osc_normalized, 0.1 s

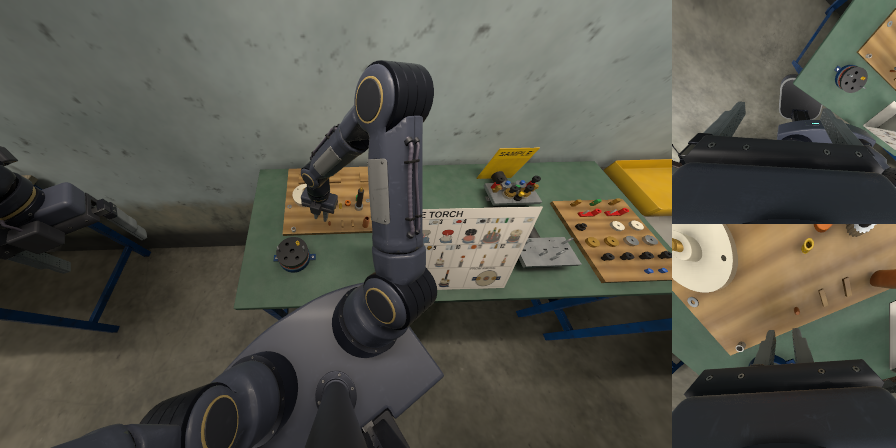R 431 -220 88, 0 1 -100, -76 -65 0, 24. L 384 226 409, 0 0 -100, 0 -100 0, 110. Base. Head -32 59. Camera 30 -36 765, 44 -27 -86, -52 -85 0

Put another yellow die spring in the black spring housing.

[0.053, -0.154, -0.019, -0.007, -0.001, -0.118, 0.57, -0.001, -0.002, 0.001, 0.000, 0.000, 0.000, -1.00, 0.000, 0.000, 0.000, 0.000, 0.000]
